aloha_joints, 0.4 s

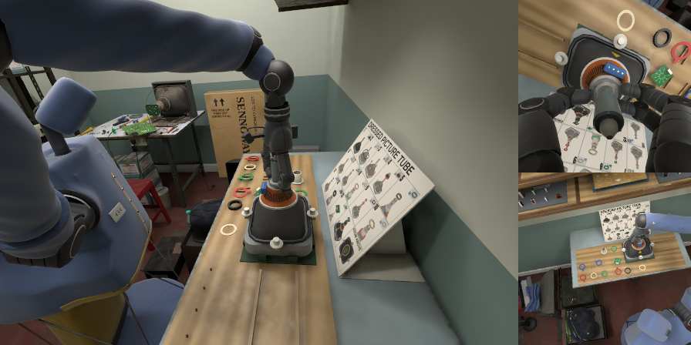R joints 154 31 -135 106 -72 50 59, 671 -237 183, -2 2 -100, -5 100 2, 39, tips 0 -31 158, 15 31 160, -15 30 159. Torso joints 330. Base. Camera 546 -787 522, 12 87 -48, 98 -18 -8
[2.693, 0.541, -2.360, 1.859, -1.256, 0.866, 1.026, 0.26, 0.000, -0.031, 0.158, 0.015, 0.031, 0.160, -0.015, 0.030, 0.159, 0.330, 0.000, 0.000, 0.000]

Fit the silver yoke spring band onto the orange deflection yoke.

[2.692, 0.542, -2.360, 1.859, -1.256, 0.865, 1.026, 0.27, 0.000, -0.033, 0.157, 0.015, 0.033, 0.160, -0.015, 0.032, 0.159, 0.330, 0.000, 0.000, 0.000]
